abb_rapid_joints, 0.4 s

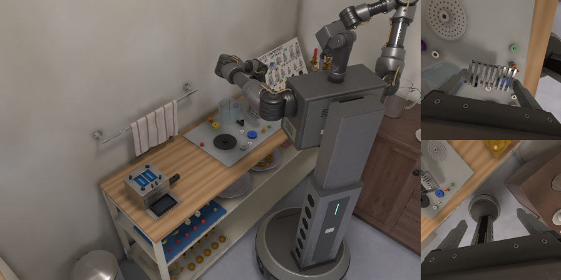R joints 149 28 -122 133 -55 37 -168, 372 -200 1177, 0 0 -100, 0 -100 0, 110. L joints 91 16 -113 92 -67 1 -91, 525 138 866, 0 0 -100, -97 -22 0, 99. Torso joints 760. Base. Camera -986 780 2094, 73 -17 -66, -27 -96 -4
T_ROB_R: MoveAbsJ [149.1,28.4,-121.5,132.8,-55.0,37.4,-168.3], vmax, fine, tool0;
T_ROB_R: g_MoveTo 110.0;
T_ROB_L: MoveAbsJ [91.2,16.1,-113.2,92.0,-67.1,0.6,-91.4], vmax, fine, tool0;
T_ROB_L: g_MoveTo 99.4;
Set_torso [760.5];
Set_base [0.0,0.0,0.0];

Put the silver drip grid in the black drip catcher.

T_ROB_R: MoveAbsJ [149.5,28.5,-121.4,132.6,-55.2,37.9,-168.5], vmax, fine, tool0;
T_ROB_L: MoveAbsJ [94.2,31.3,-113.7,102.9,-68.0,-1.2,-80.9], vmax, fine, tool0;
T_ROB_L: g_MoveTo 95.0;
Set_torso [757.7];
